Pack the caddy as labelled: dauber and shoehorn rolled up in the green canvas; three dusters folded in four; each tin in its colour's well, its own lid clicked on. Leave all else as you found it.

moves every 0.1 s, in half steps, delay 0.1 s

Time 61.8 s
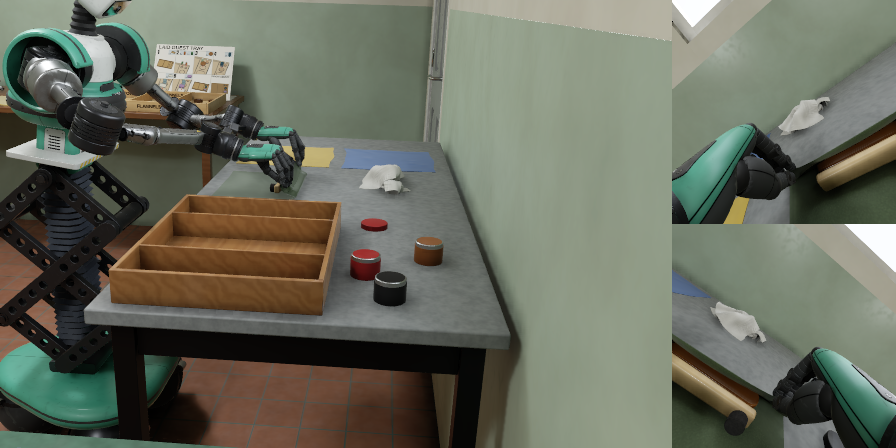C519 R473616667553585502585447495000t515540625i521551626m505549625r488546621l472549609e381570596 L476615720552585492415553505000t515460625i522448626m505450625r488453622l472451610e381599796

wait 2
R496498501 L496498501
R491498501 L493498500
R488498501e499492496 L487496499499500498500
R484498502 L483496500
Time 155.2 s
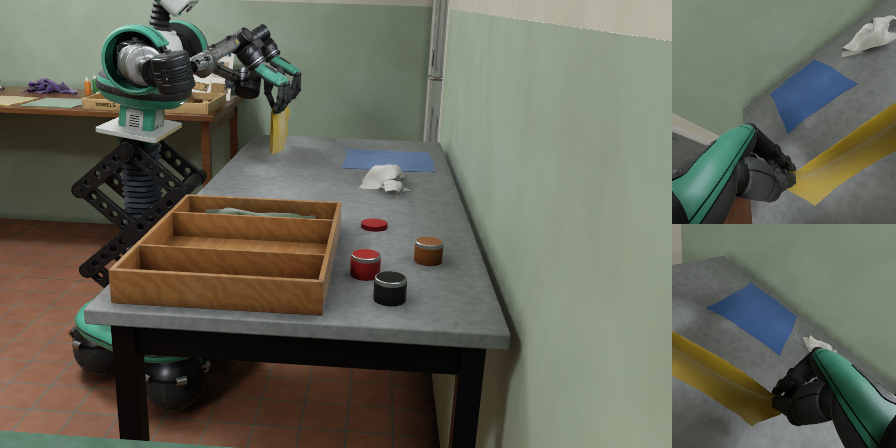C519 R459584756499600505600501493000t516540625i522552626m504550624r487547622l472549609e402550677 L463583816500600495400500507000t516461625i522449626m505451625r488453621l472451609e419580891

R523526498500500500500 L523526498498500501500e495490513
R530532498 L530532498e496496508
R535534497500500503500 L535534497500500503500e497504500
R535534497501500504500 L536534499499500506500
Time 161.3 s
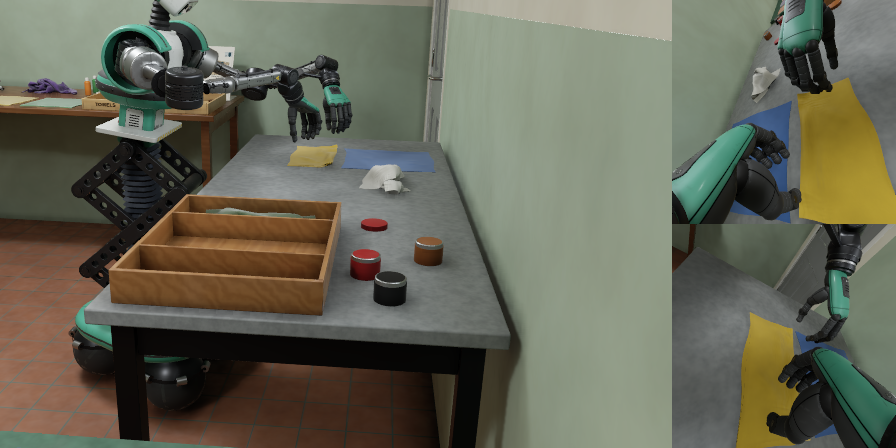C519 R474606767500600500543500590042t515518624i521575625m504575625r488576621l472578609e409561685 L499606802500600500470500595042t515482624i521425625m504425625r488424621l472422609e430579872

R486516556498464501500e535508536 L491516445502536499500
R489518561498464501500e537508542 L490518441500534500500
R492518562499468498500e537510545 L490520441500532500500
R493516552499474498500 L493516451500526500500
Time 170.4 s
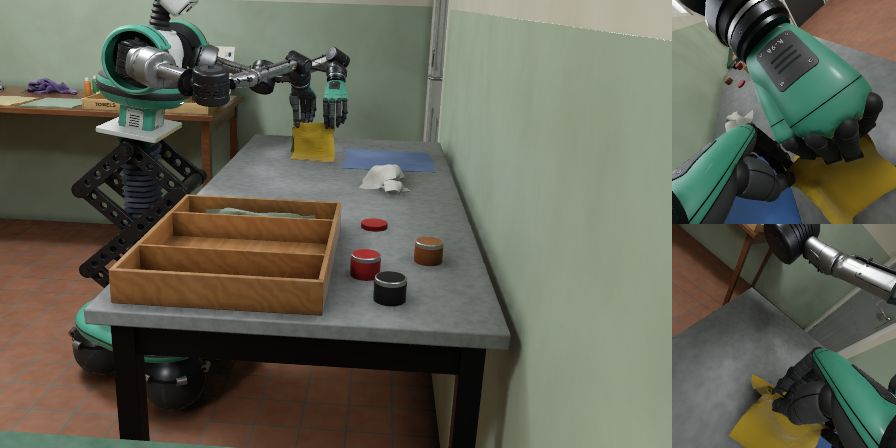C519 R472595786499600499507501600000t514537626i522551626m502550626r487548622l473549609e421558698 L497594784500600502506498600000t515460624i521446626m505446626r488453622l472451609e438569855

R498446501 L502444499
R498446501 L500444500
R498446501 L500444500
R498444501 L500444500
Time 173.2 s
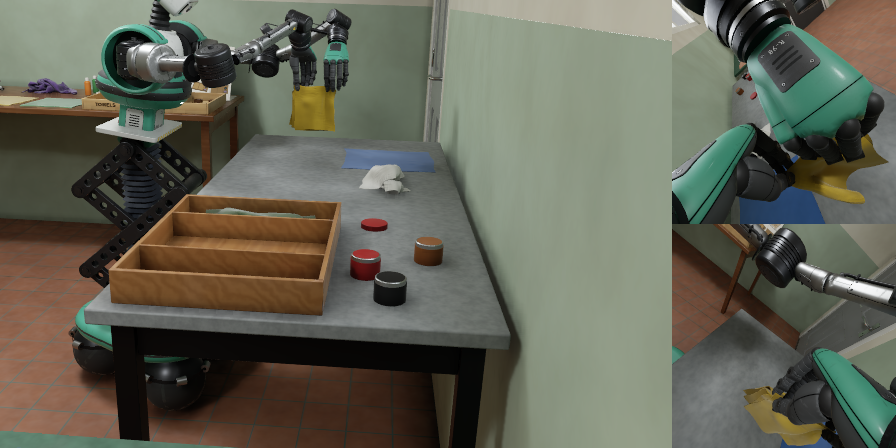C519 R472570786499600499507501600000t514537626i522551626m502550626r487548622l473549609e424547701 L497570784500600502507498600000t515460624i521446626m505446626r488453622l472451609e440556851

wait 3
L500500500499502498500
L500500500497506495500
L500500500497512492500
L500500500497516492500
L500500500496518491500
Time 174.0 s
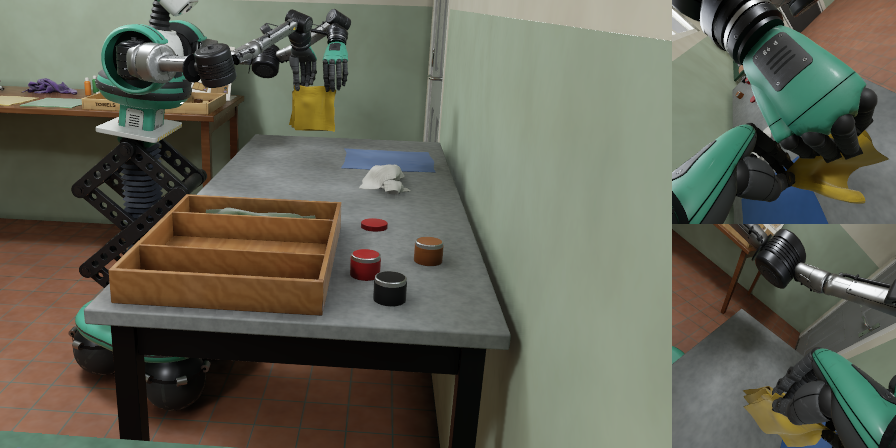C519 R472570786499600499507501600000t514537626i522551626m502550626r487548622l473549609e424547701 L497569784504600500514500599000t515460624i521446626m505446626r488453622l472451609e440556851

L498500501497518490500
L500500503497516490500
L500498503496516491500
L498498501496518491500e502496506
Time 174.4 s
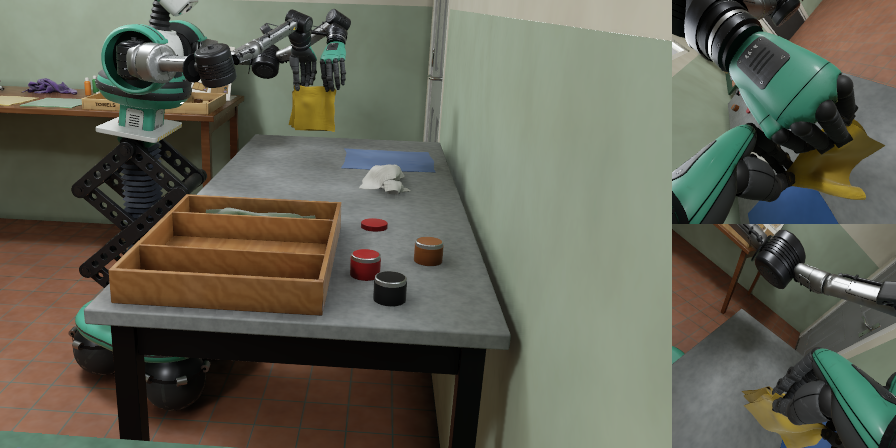C519 R472570786499600499507501600000t514537626i522551626m502550626r487548622l473549609e424547701 L497569784511599497525500597000t515460624i521446626m505446626r488453622l472451609e440557852

L500500500496518491500
L501500502496518491500
L500500500497516492500
L498500501499514491500
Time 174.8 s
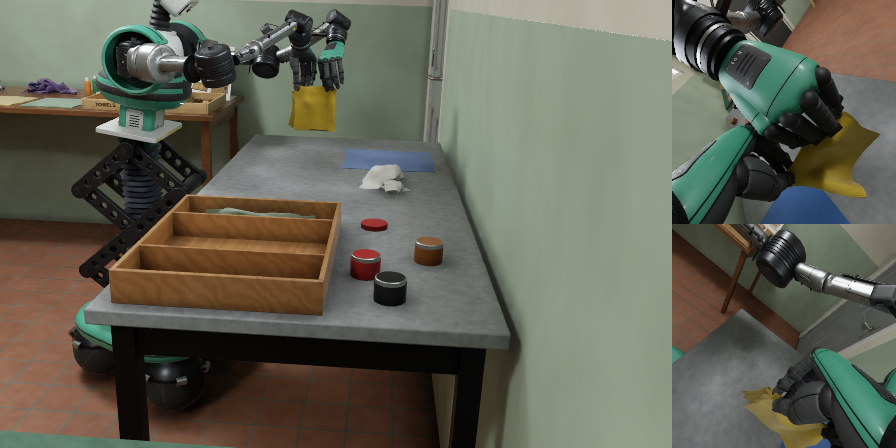C519 R472570786499600499507501600000t514537626i522551626m502550626r487548622l473549609e424548701 L497569784516598492538501593000t515460624i521445626m505446626r488453622l472451609e440557853

L500500500498510494500
hold
L500500500499502498500
hold
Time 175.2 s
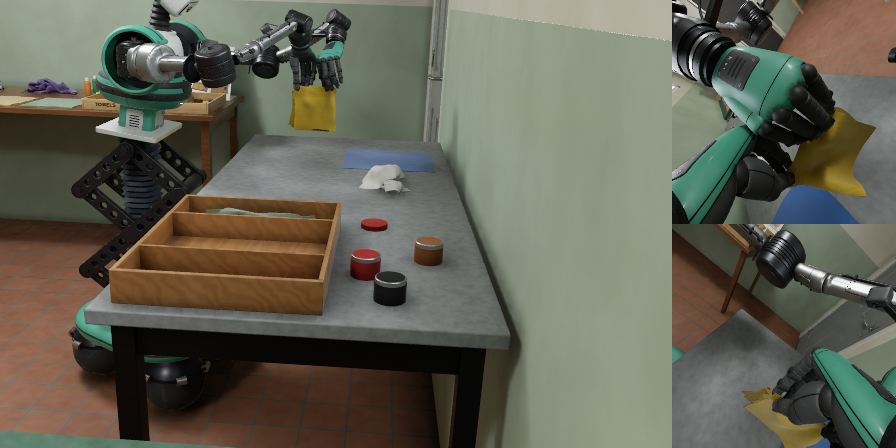C519 R472570786499600499507501600000t514537626i522551626m502550626r487548622l473549609e424548701 L497569784519598490543501590000t515460624i521445626m505446626r488453622l472451609e440557853

hold
hold
hold
hold
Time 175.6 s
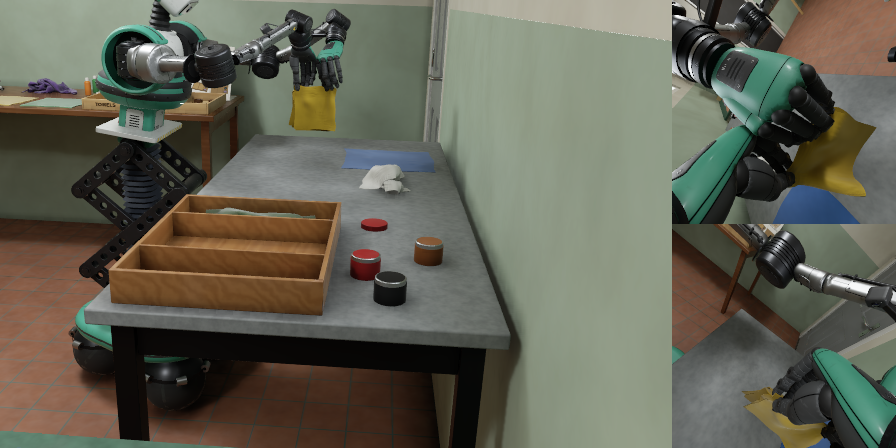C519 R472570786499600499507501600000t514537626i522551626m502550626r487548622l473549609e424548701 L496569784519598490543501590000t515460624i521445626m505446626r488453622l472451609e440557853

hold
hold
B500499500
B500497500
B500492500
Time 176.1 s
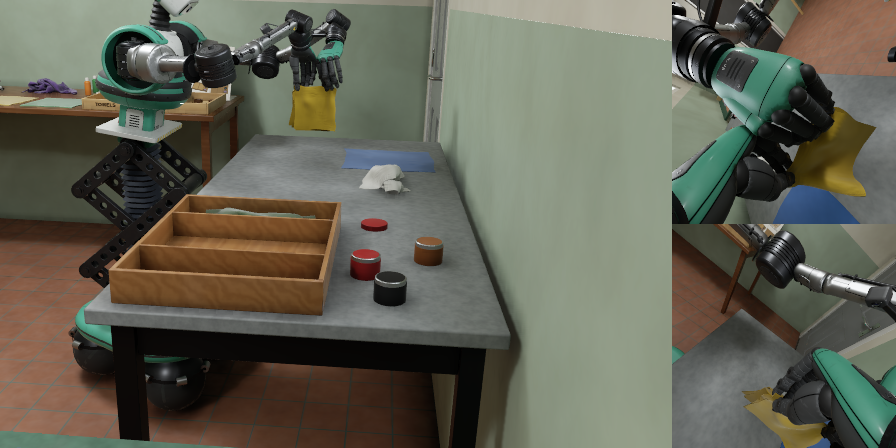C519 R472570786499600499507501600000t514537626i522551626m502550626r487548622l473549609e424548701 L496569784519598490543501590000t515460624i521445626m505446626r488453622l472451609e440557852

B500487500
R499500496500500500500 B500482500
B501478500
B501473500
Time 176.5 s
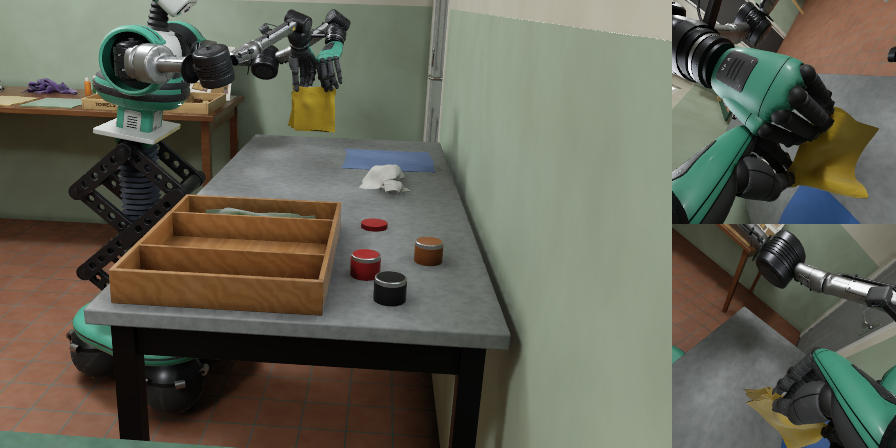C519 R472570778499600499506501600000t514537626i522551626m502550626r487548622l473549609e424547694 L496569777519598490543501590000t515460624i521445626m505446626r488453622l472451609e440557845

B501469500
B500465500
L500500497 B500460500
B501456500
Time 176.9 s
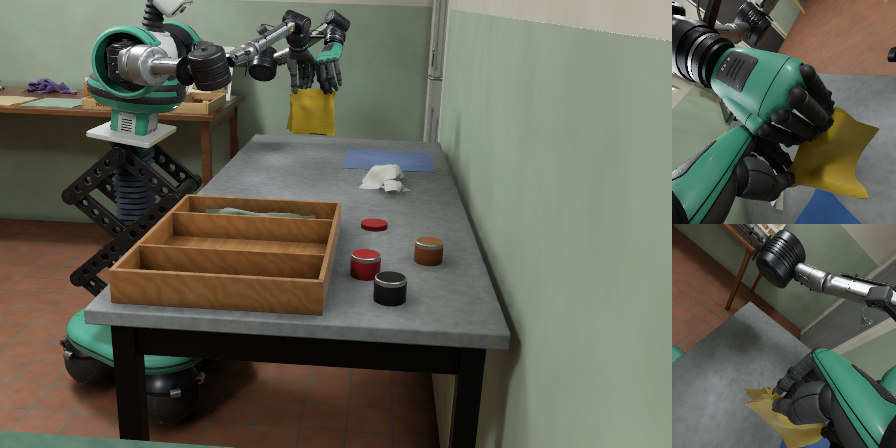C519 R471570761499600499506502600000t514537626i522551626m502550626r487548622l473549609e423547679 L495569760519598490543501590000t515460624i521445626m505446626r488453622l472451609e439557830

B501452501
B501449501
R499502498 B501446500
B501443500
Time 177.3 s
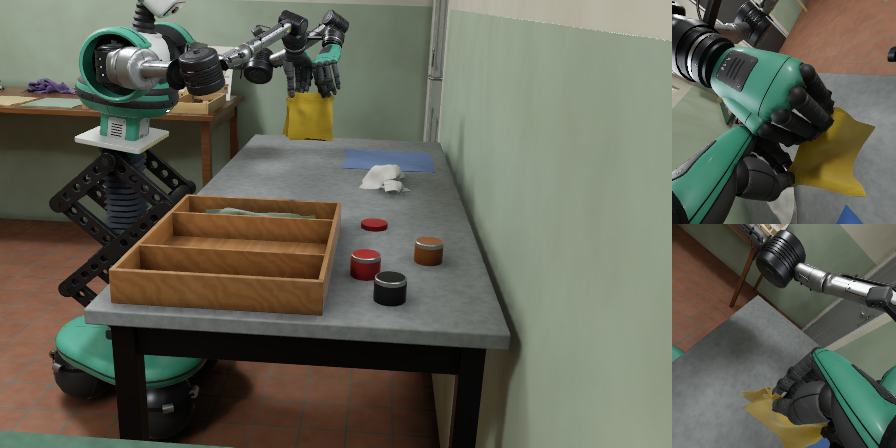C519 R470570742499600499506501600000t514537626i522551626m502550626r487548622l473549609e422547657 L495569740519598490543501590000t515460624i521445626m505446626r488453622l472451609e438557809

B501440500
B501438500
B501436500
B501434501
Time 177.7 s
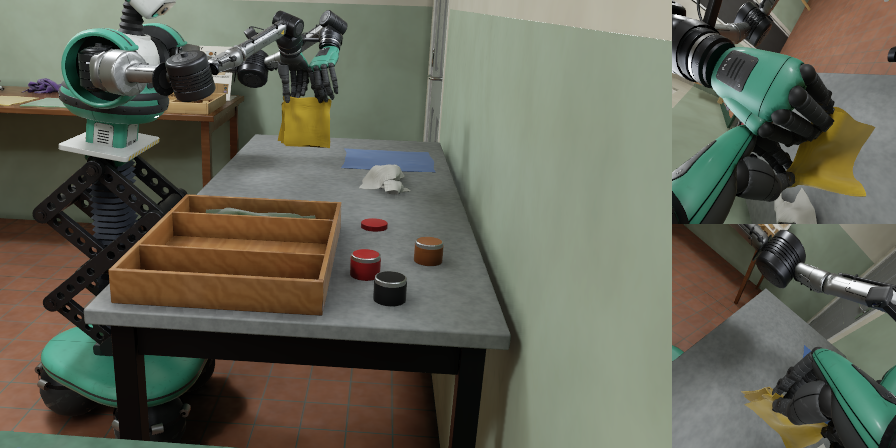C519 R469570716499600499506501600000t514537626i522551626m502550626r487548622l473549609e421548631 L493569714519598490543501590000t515460624i521445626m505446626r488453622l472451609e437557783

B501432501
B501431500
B501431500
B501431500
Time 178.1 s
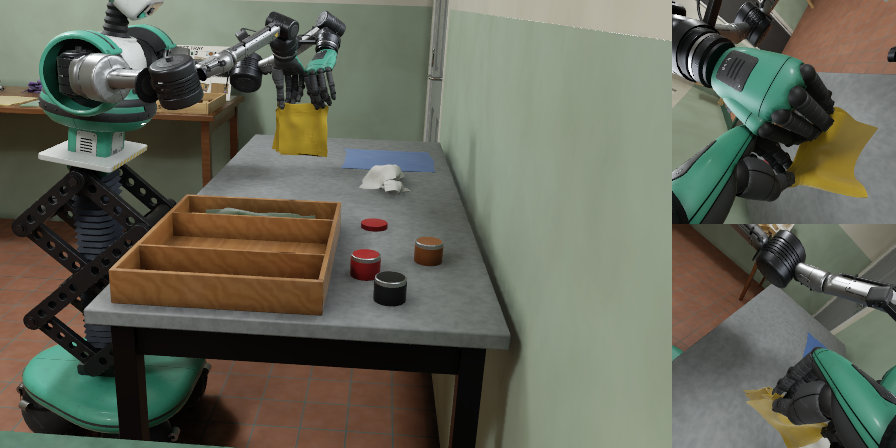C519 R468570686499600499506501600000t514537626i522551626m502550626r487548622l473549609e420548602 L492569685519598490543501590000t515460624i521445626m505446626r488453622l472451609e436557753

B501431500
B502431500
B502431501
B501432501
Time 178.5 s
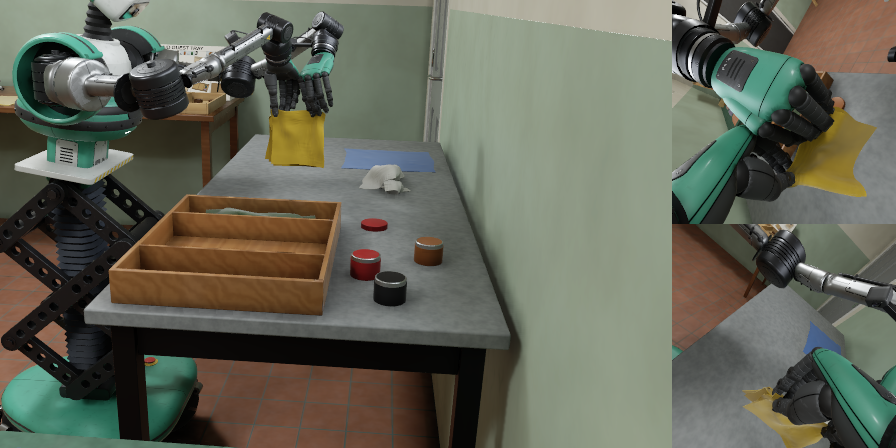C519 R466570653499600499506501600000t514537626i522551626m502550626r487548622l473549609e419548572 L491569652519598490543501590000t515460624i521445626m505446626r488453622l472451609e434557724

B501434500
B501436500
B501437500
B501439500
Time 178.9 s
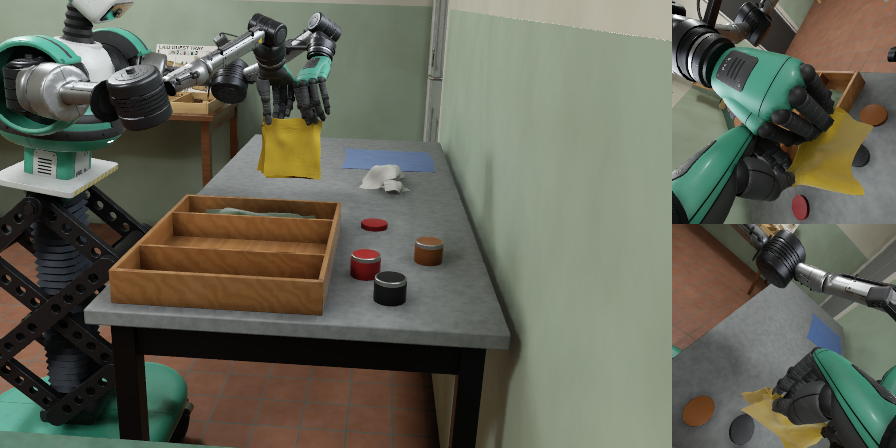C519 R465570626499600499506501600000t514537626i522551626m502550626r487548622l473549609e417548544 L489569624519598490543501590000t515460624i521445626m505446626r488453622l472451609e433557696

B501442500
B501446500
B501449500
B501452500
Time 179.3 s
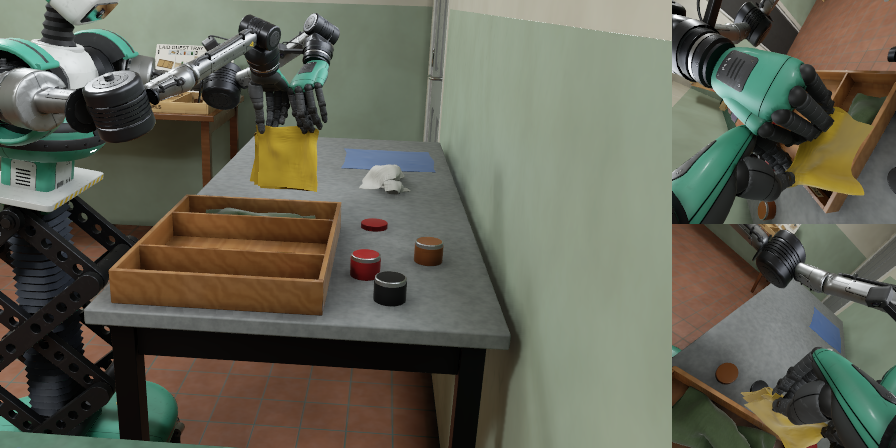C519 R464570605499600499506501600000t514537626i522551626m502550626r487548622l473549609e416548521 L489569603519598490543500590000t515460624i521445626m505446626r488453622l472451609e432557672

B501456501
B500460501
B500464500
B500468500
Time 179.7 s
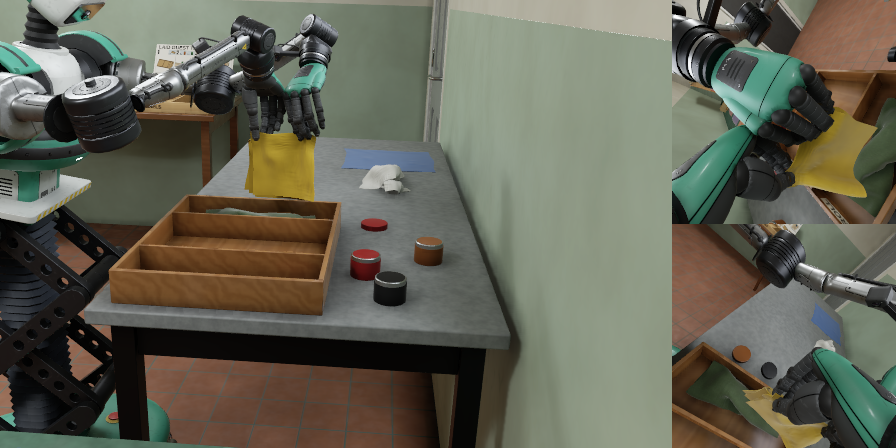C519 R463570588499600499506501600000t514537626i522551626m502550626r487548622l473549609e416548503 L488569586519598490543501590000t515460624i521445626m505446626r488453622l472451609e431557655

B501472500
B501477500
B501482500
B500487500
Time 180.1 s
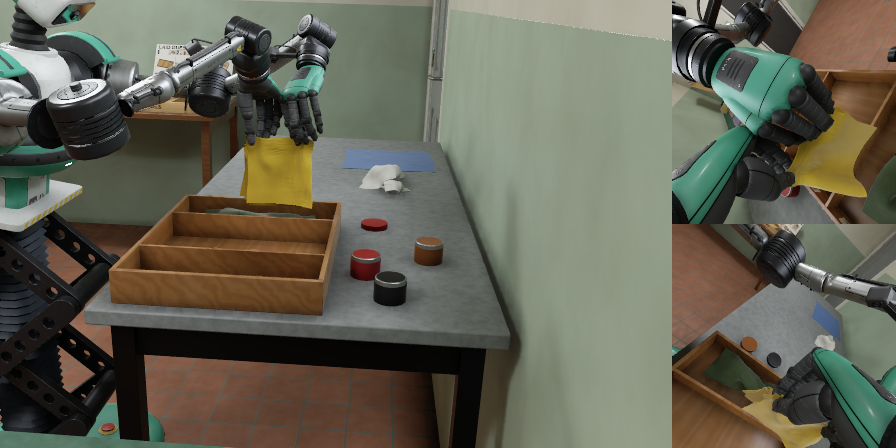C519 R463570577499600499506501600000t514537626i522551626m502550626r487548622l473549609e415548493 L488569576519598491543500590000t515460624i521445626m505446626r488453622l472451609e431557645

L501500504500500500500 B500491500
hold
hold
hold
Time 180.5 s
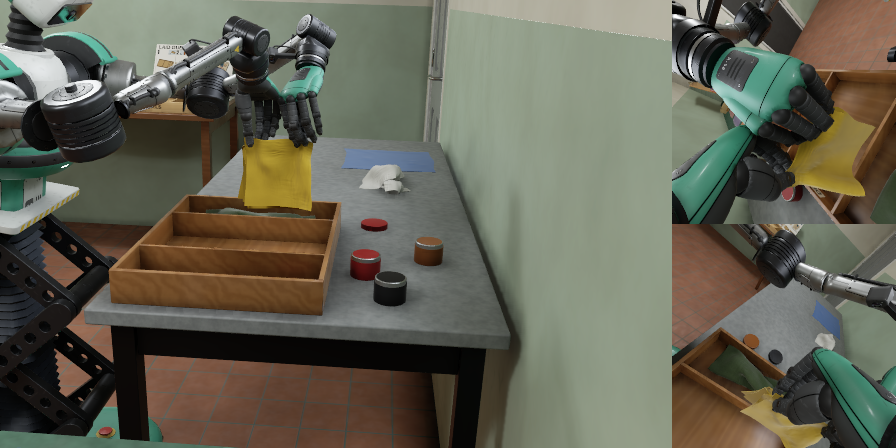C519 R463570575499600499506501600000t514537626i522551626m502550626r487548622l473549609e415548491 L487569574519598491543500590000t515460624i521445626m505446626r488453622l472451609e431557642

hold
hold
hold
L499500498
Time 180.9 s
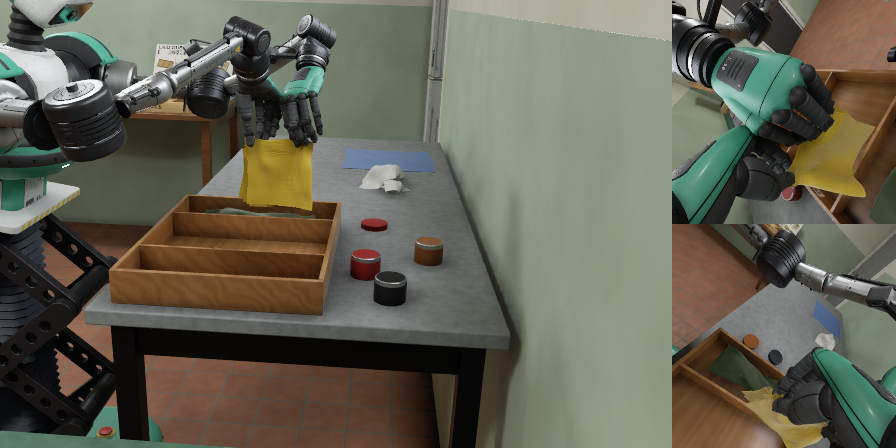C519 R463570575499600499506501600000t514537626i522551626m502550626r487548622l473549609e415548491 L487569574519598491543500590000t515460624i521445626m505446626r488453622l472451609e431557642

R500500500
L501500502
hold
hold
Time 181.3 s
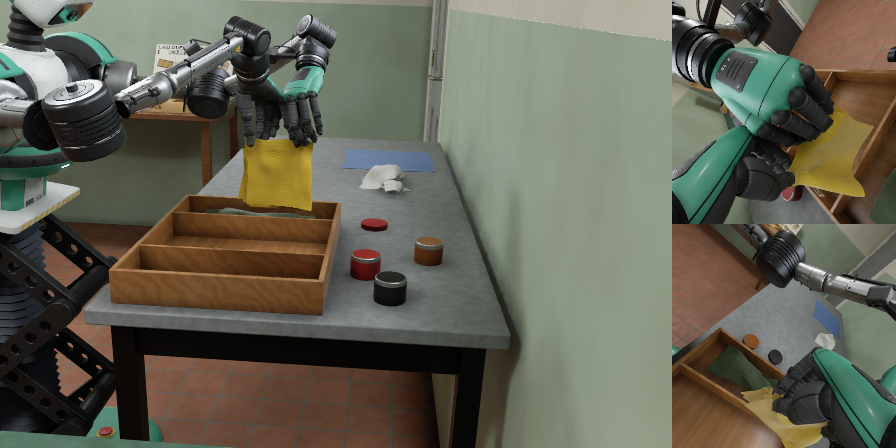C519 R463570575499600499506501600000t514537626i522551626m502550626r487548622l473549609e415548491 L487569574519598491543500591000t515460624i521445626m505446626r488453622l472451609e431557642

hold
hold
hold
hold
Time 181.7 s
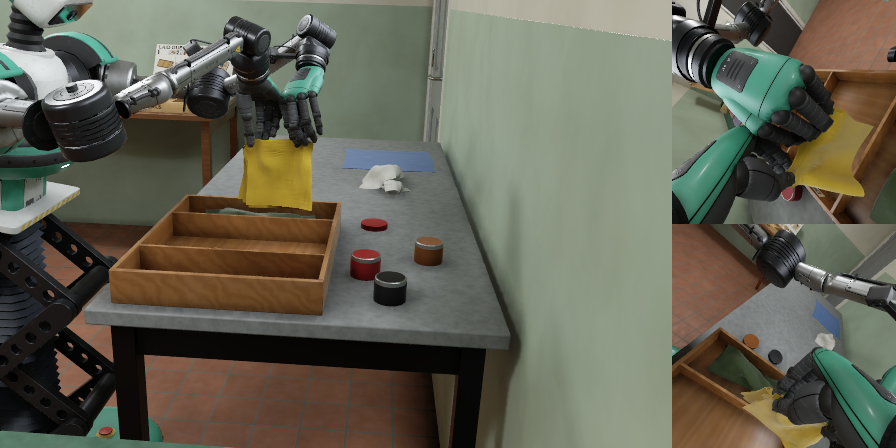C519 R463570575499600499506501600000t514537626i522551626m502550626r487548622l473549609e415548491 L487569574519598491543500591000t515460624i521445626m505446626r488453622l472451609e431557642

hold
hold
hold
hold
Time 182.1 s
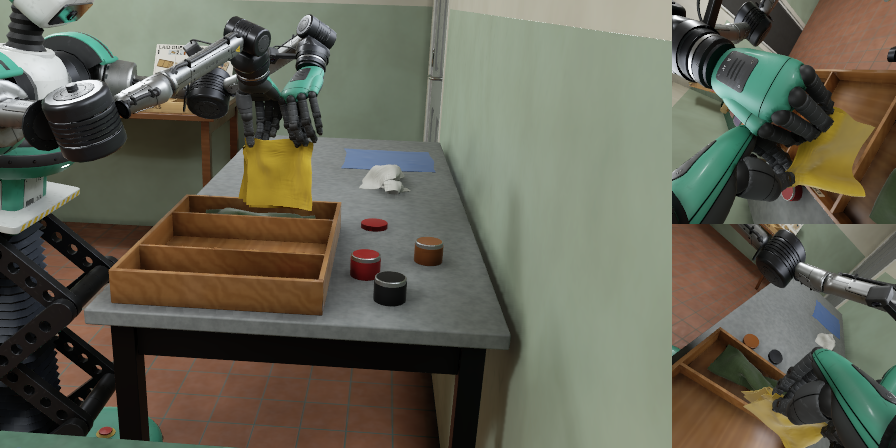C519 R463570575499600499506501600000t514537626i522551626m502550626r487548622l473549609e415548491 L487569574519598491543500591000t515460624i521445626m505446626r488453622l472451609e431557642

R498498501
R498500504 L499500506
R498502511 L498502511
R497506524 L498504521
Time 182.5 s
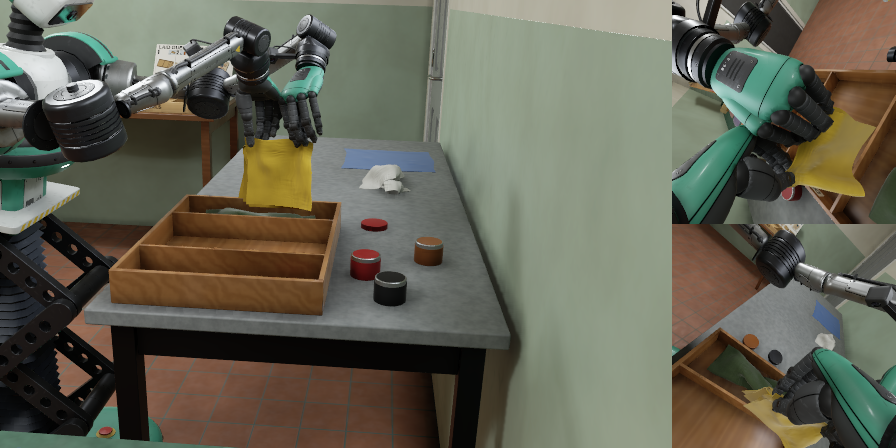C519 R463570576499600499506501600000t514537626i522551626m502550626r487548622l473549609e416548491 L487569575519598491543500591000t515460624i521445626m505446626r488453622l472451609e431557643

R499508533 L499508533
R498514536 L498514536
R498520531 L499522533501500502500
R499528523 L499528523
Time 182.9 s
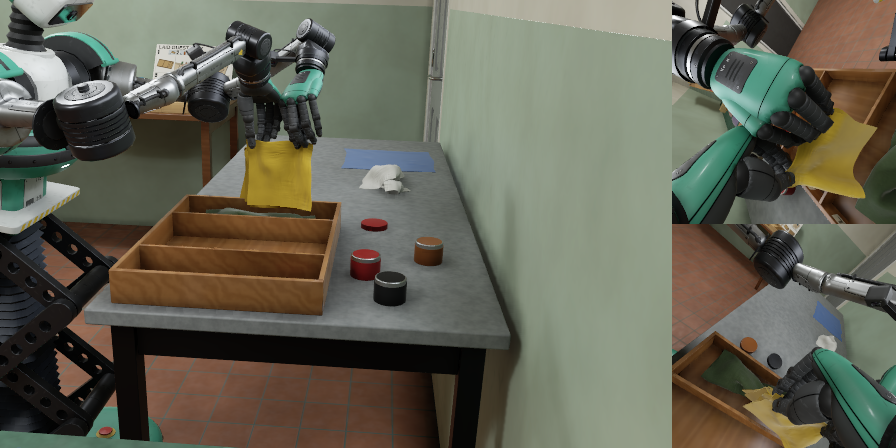C519 R463574584499600499506501600000t514537626i522551626m502550626r488547622l473549609e418549495 L487573582518598491542500591000t515460624i521445626m505446626r488453622l472451609e430561648

R500534510 L498534511
R498538504 L500538503
R498538501 L500538500
R499532491 L500532493
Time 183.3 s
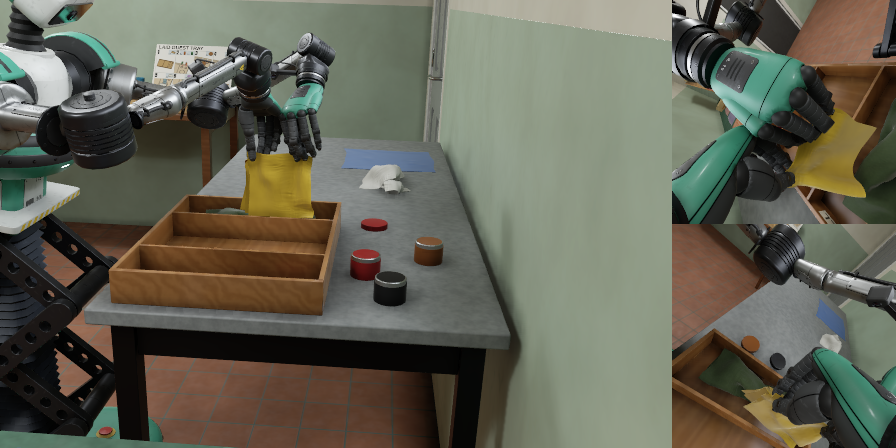C519 R463581585499600499506501600000t514537626i522551626m502550626r488547622l473549609e418552496 L487580583518598491543500590000t515460624i521446626m505446626r488453622l472451609e428565650

R498522477 L498522477
R497512465e484502470 L497512465
R497506461502500499500 L497508461
R497506461 L497506461
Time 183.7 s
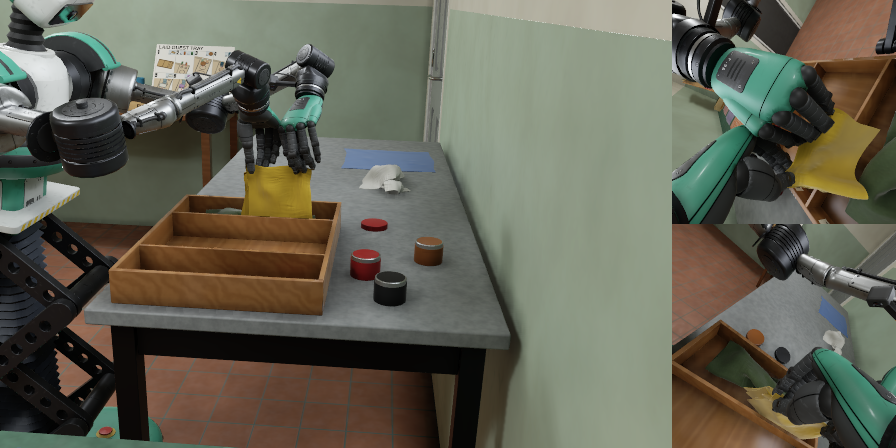C519 R462585579500600499506501600000t514537626i522551626m502550626r488547622l473549609e415554490 L486584577518598491543500590000t515460624i521446626m505446626r488453622l472451609e429567647

R497510461 L497508461
R498512462 L498510462
R496512463 L498512462
R497514465 L496514463
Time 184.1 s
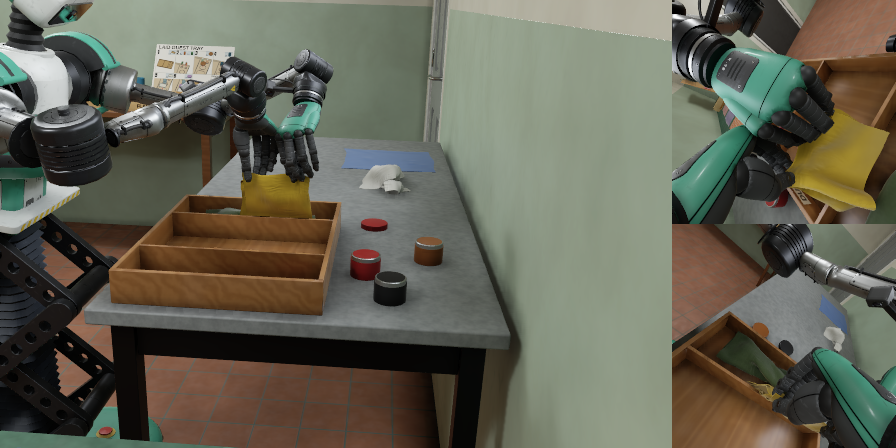C519 R462587571500600499506501600000t514537626i522551626m502550626r488547622l473549609e411556484 L486586569518598491543500590000t515460624i521446626m505446626r488453622l472451609e429567641

R497518465 L497518465
R497518465 L499520467
R496518466 L497518465
R497520468 L497520468
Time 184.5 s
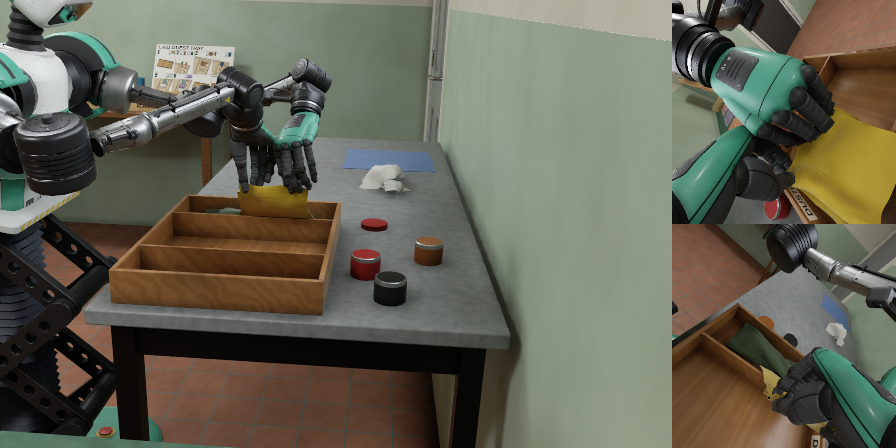C519 R461591563500600499506501600000t514537626i522551626m502550626r488547622l473549609e407558480 L485590561518598491543500590000t515460624i521446626m505446626r488453622l472451609e429568636

R497522468 L497522468500498500500
R498524470e482502481 L498524470501496502500
R498524470 L498524470501496502500
R499524471 L498526470501496502500
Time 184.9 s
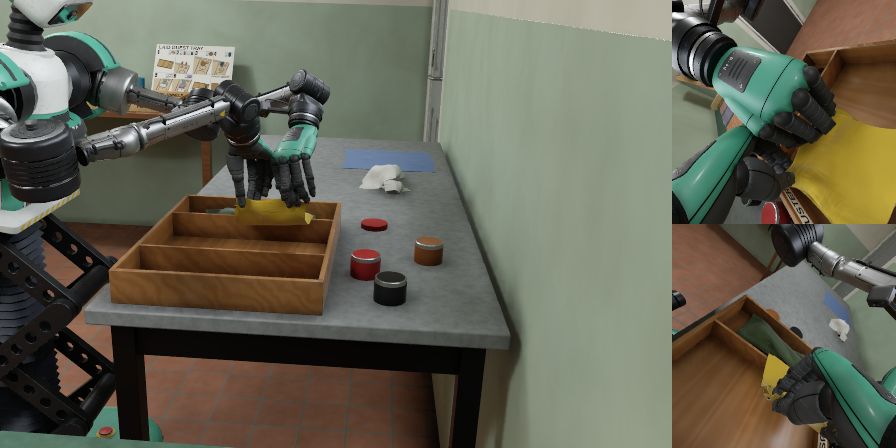C519 R461596556500600499506501600000t514537626i522551626m502550626r488547622l473549609e403559476 L485595555518598492541500591000t515460624i521446626m505446626r488453622l472451609e428568631

R498528472 L498528472501496502500
R498526477 L498524477500496503500
R497520482 L499518481500496503500
R499512488 L499512488
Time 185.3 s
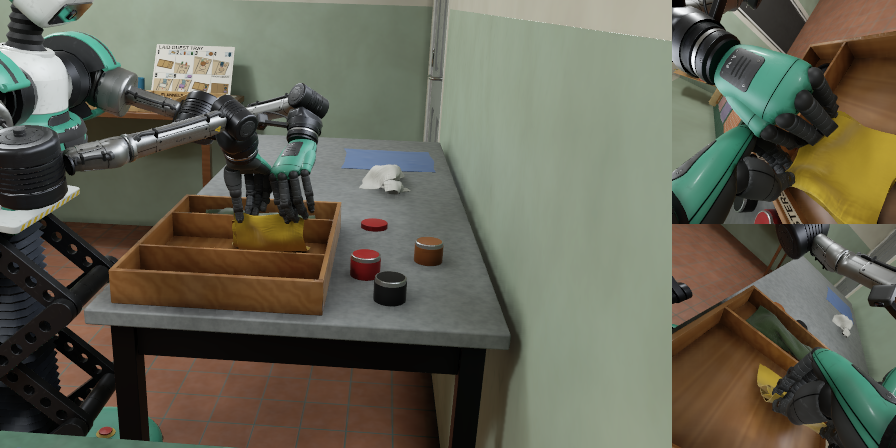C519 R460602551500600499506501600000t514537626i522551626m502550626r488547622l473549609e400561473 L485601549516598493538500593000t515460624i521446626m505446626r488453622l472451609e428569627

hold
hold
hold
hold
hold
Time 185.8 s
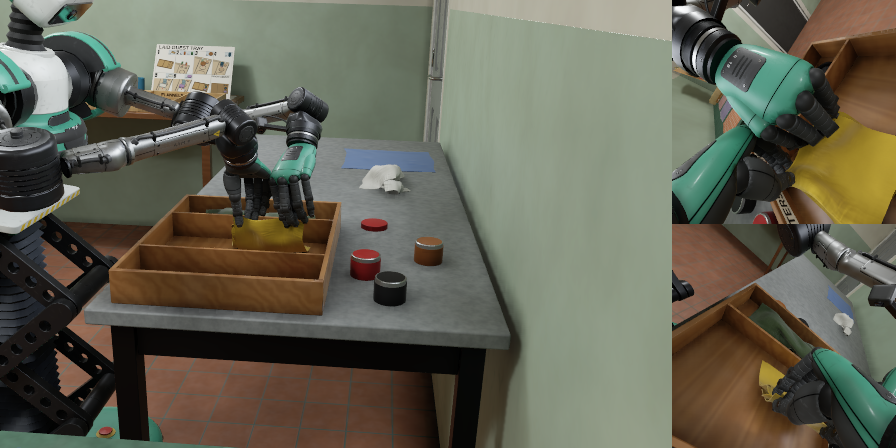C519 R460603551500600499506501600000t514537626i522551626m502550626r488547622l473549609e400561473 L484602549516598493538500593000t515460624i521446626m505446626r488453622l472451609e428570627

R500498503
L500500503
hold
hold
hold
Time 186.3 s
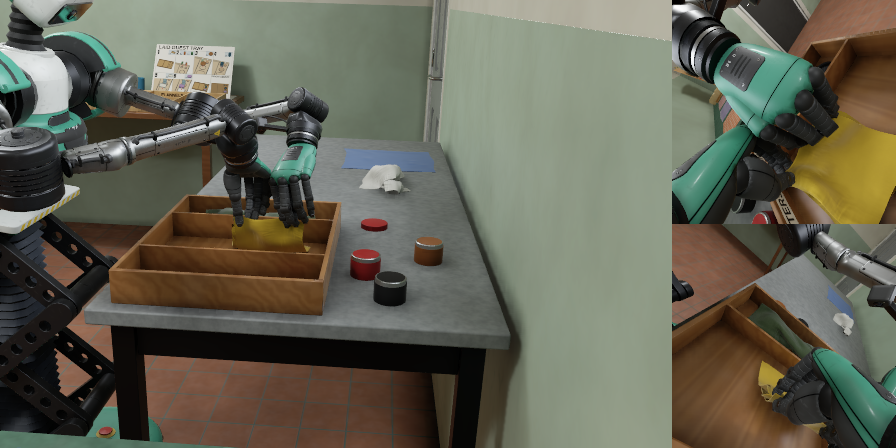C519 R460602551500600499506501600000t514537626i522551626m502550626r488547622l473549609e400561473 L485602549516598493538500593000t515460624i521446626m505446626r488453622l472451609e428570627

hold
R499502498 L500500497
R499504496497500500500 L499502496500498503500
R500506493 L500504493500496503500
R499506491497500500500 L500506493498496501500
R499506491 L499508491497496502500
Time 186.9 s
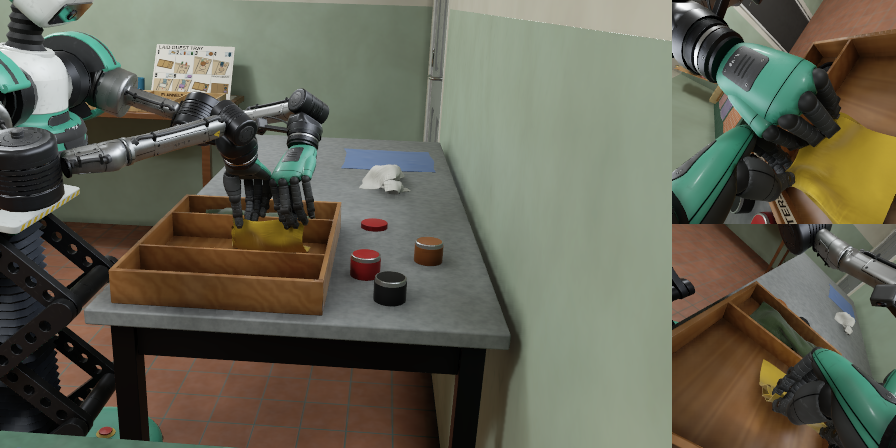C519 R460604550500600498506502600000t514537626i522551626m502550626r488547622l473549609e399561473 L485602548515599493536501593000t515460624i521446626m505446626r488453622l472451609e427570626

R497506492497500500500 L499506491497496502500
R498506494496502501500 L499506491497496502500
R500508493 L500508493498496504500
R500506493497500500500 L500508493498496504500e502496499
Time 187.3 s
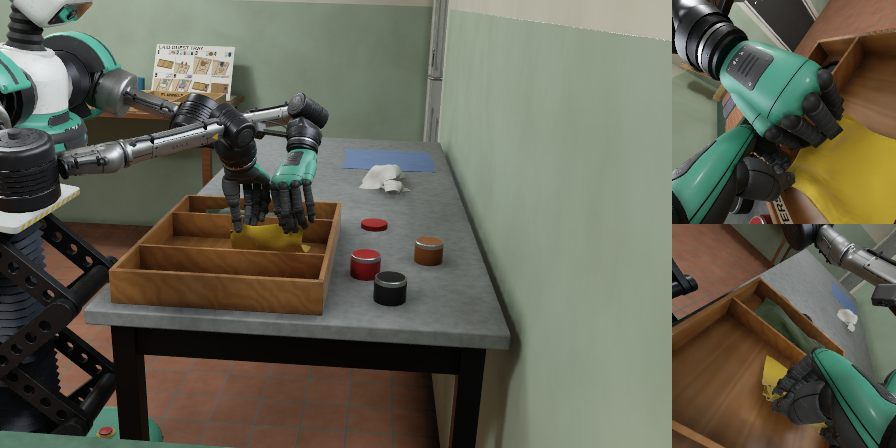C519 R460605548500600495507505600000t514537626i522551626m502550626r488547622l473549609e399562472 L484604546513599491533504594000t515460624i521446626m505446626r488453622l472451609e427571625

R499508491 L499506491497496502500e504498502
R499506491497500500500 L500506493497496502500e501498502
R500508493496500501500 L500508493498496504500e500498497
R500506493 L500506493497496502500e502500499
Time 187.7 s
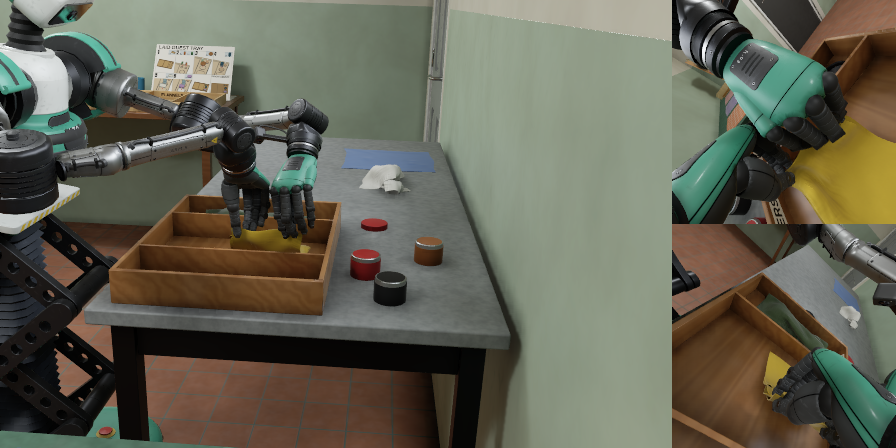C519 R460607546500600493506507600000t514537626i522551626m502550626r488547622l473549609e398562472 L484606545511599490530506595000t515460624i521446626m505446626r488453622l472451609e427570625

R498508494497500500500 L499508491497496502500e499502498
R499508491496500501500 L500506493497496502500e502500499
R499508491496500501500 L500506493497496502500e500500497
R498508494496500501500 L500508493497496502500e500502500
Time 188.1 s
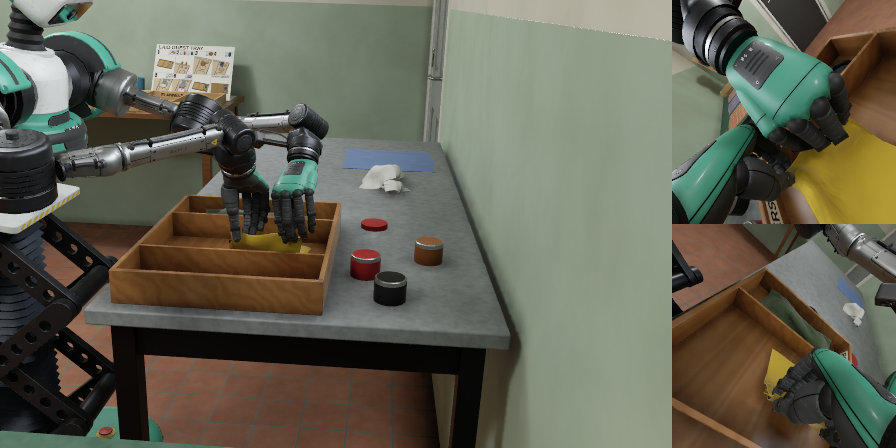C519 R460609544499600491506509599000t514537626i522551626m502550626r488547622l473549609e398562472 L484608543509599488527509596000t515460624i521446626m505446626r488453622l472451609e427570625

R498506494496500501500 L499508491495496503500e499502498
R500508493496500501500 L498508494e500502500
R500508493494500499500 L498506494495498503500e500502500
R498508494 L501508494495496503500e500504500
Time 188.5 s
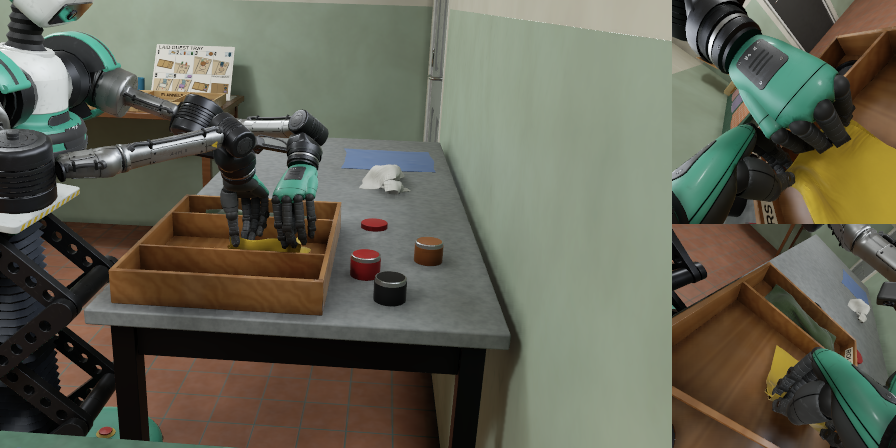C519 R460611542499599487506513599000t514537626i522551626m502550626r488547622l473549609e398562472 L484610541507599485525512596000t515460624i521446626m505446626r488453622l472451609e427571625

R498508494496500501500 L501510494495496503500e500504500
R500510493496500501500 L500510493497496502500e500502500
R501508494496500501500m503489494 L498508494497496502500e498502501
R499506496496500501500 L499506496497496502500e500500503
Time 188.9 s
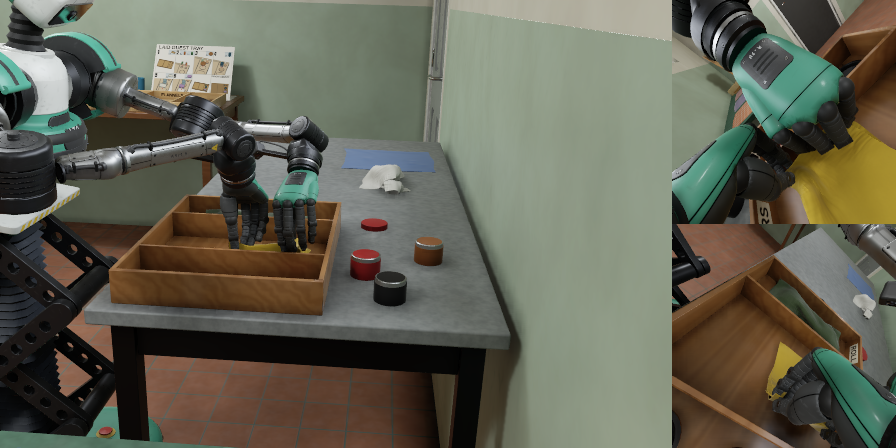C519 R460613541499599484506516599000t514537626i522551626m502550626r488547622l473549609e398562472 L484612540506598483522515596000t515460624i521446626m505446626r488453622l472451609e427571625

R499504498 L499504496497498502500
hold
hold
hold
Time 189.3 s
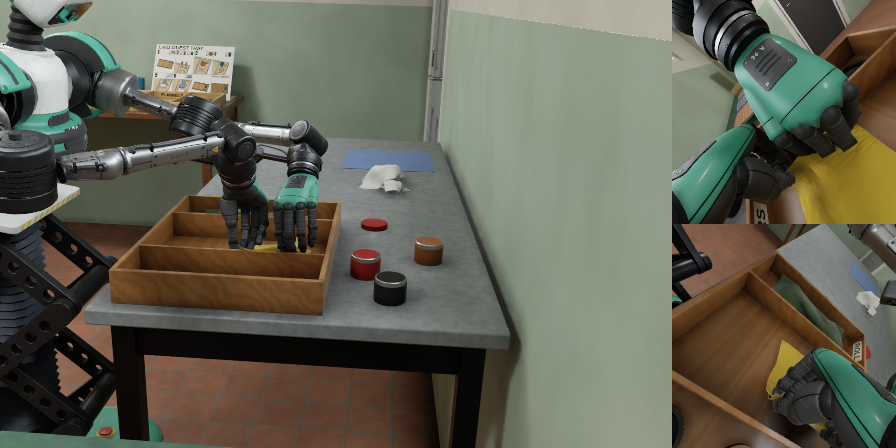C519 R460613541499598483506517598000t514537626i522551626m503550626r488547622l473549609e398562472 L484612539505598482520517596000t515460624i521446626m505446626r488453622l472451609e427571625

Rt505537482i497483492r500501500 Lt504469484i498519491m500510495
R500500500497500500500t503525490i498492496m501497497r499506500l499505500 L500500503t502481491i499510495m500504497r499495501l499495501
R500502500t501504497i499506499m500508499r500512500l498511501 L500502503497500500500t501499498i499496499m500495499r500490500l499486501
R498502501t501493499i499513500m501509498r500515500l499513500 Lt499511500i499489500m500491499r500487500l500485500
R498504501497502500500t501490499i499513500m500512499l500510500 L500504500497500500500t500513501i499490500m500491500
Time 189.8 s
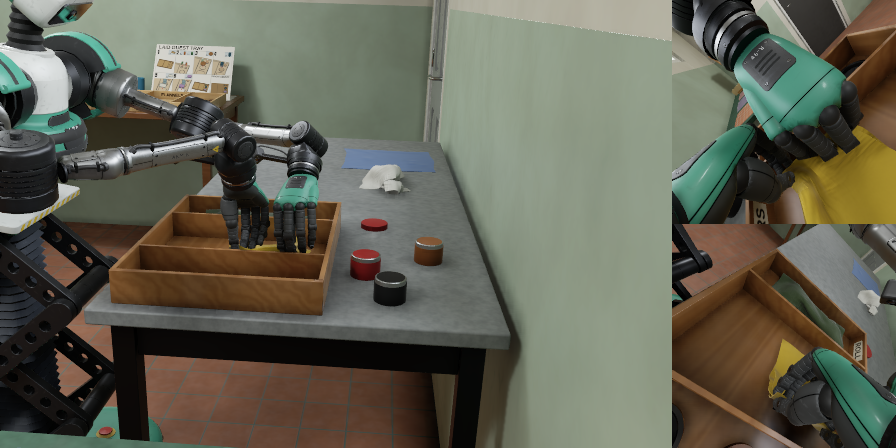C519 R460614541499598482506518598003t515538624i521556625m504557625r487558622l471559610e399562472 L484613539505598480520518596004t516460623i521442625m504441625r488444622l472439610e427572626

Rt500489500m500509500r500507500l501506499 Lr500491500l501494499
R500502500497500500500t500496500i500503500m500505501l501505500 L500504503498500501500t500504501i500498500
R500502500
R500502500 L500502500497500500500t500499500i500501500
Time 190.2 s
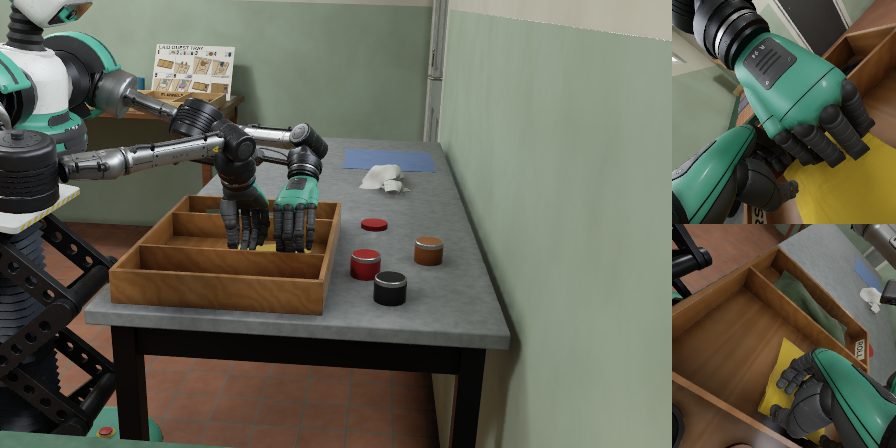C519 R460614541499598480507520598021t515529624i521565625m504565625r487565622l472566609e399562472 L484614539504598479520520596021t515471625i521435626m504436625r488435622l473434609e426573626

Rm500499500
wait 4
L499500498
R500500500 Lm499498501
hold
hold
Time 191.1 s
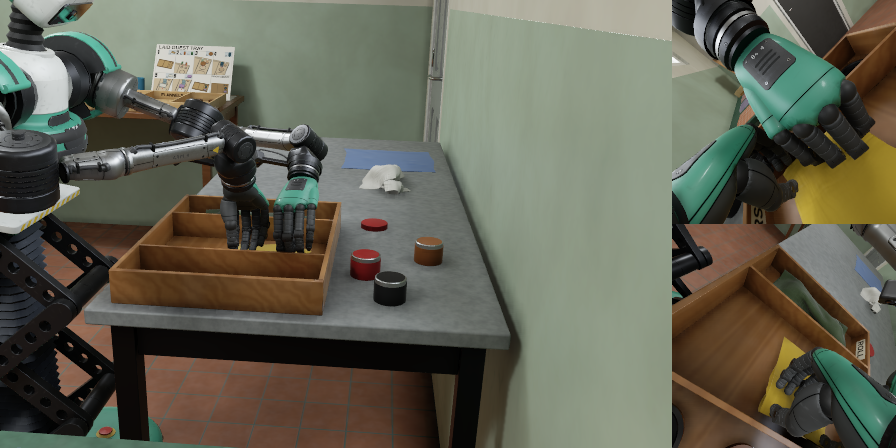C519 R460615541499598480507520598021t515529624i521565625m504564625r487565622l473567609e399562473 L484614539505597478521521596019t515470625i521436625m504436625r488435622l473433609e426573626

hold
R498494501 L500496500501500502500
R498488501 L500488500
R501480502503500500500 L500480500504498502500m500498500
R500474503 L498474501506498501500
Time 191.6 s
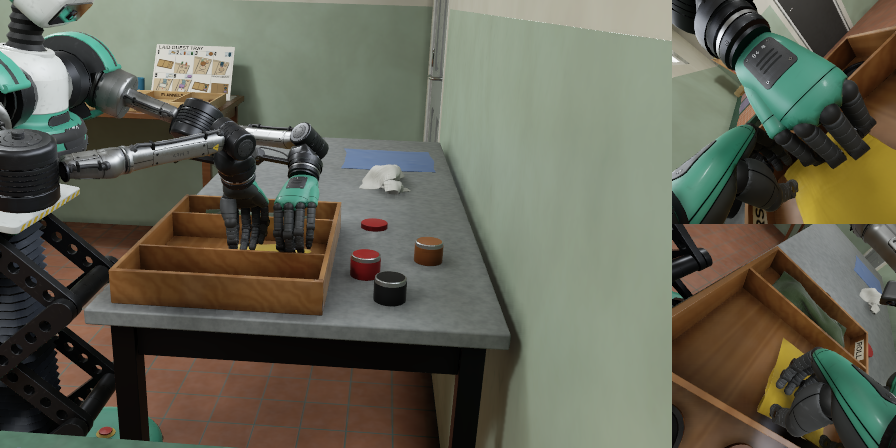C519 R460613541499598480507520598021t515529624i521565625m504564625r487565622l473567609e399562472 L484612539504598479520520596020t515470625i521436625m503435626r488435622l473433609e427572626

R500472503504500499500 L500472503506498501500m501500500
R500472503504500499500 L501472504506498501500m501501500
R500472503504500499500 L501472502506498501500
R500472503504498499500 L500474500505498504500
